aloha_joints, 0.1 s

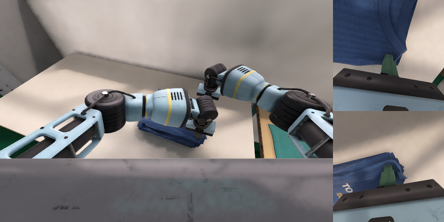R joints 78 24 -82 57 -105 79 54, 572 -216 880, 0 0 -100, -35 -94 0, 0. L joints 80 -10 -99 72 -106 76 -115, 372 -146 880, 2 -6 -100, -34 -94 5, 0. Torso joints 515. Base. Head 0 52. Camera 90 0 1433, 62 0 -79, 0 -100 0
[1.394, -0.179, -1.724, 1.250, -1.856, 1.323, -2.004, 0.00, 1.359, 0.413, -1.436, 0.998, -1.839, 1.386, 0.946, 0.00, 0.515, 0.000, 0.000, 0.000, 0.000, 0.908]

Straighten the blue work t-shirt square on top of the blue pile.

[1.392, -0.195, -1.724, 1.228, -1.855, 1.321, -2.009, 0.00, 1.361, 0.409, -1.436, 0.980, -1.840, 1.383, 0.934, 0.00, 0.515, 0.000, 0.000, 0.000, -0.001, 0.908]
